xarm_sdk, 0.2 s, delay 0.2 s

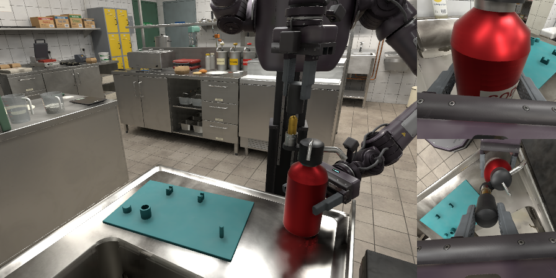R 497 -22 1186, 0 0 -100, 66 75 0, 32. L 511 12 946, 63 -75 -17, -76 -64 0, 84. Base. Camera 1043 -62 1299, -89 -24 -38, -25 97 -3
right.set_servo_cartesian([497.3, -21.7, 1186.1, -179.9, 0.3, 138.5])
right.set_gripper_position(247)
left.set_servo_cartesian([511.4, 12.3, 946.0, -179.4, -80.2, -50.5])
left.set_gripper_position(650)
base.move(0.0, 0.0, 0.0)

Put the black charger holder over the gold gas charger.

right.set_servo_cartesian([497.5, -22.6, 1163.2, -179.8, 0.3, 138.5])
right.set_gripper_position(157)
left.set_servo_cartesian([511.6, 12.2, 946.3, -180.5, -80.1, -49.5])
left.set_gripper_position(464)
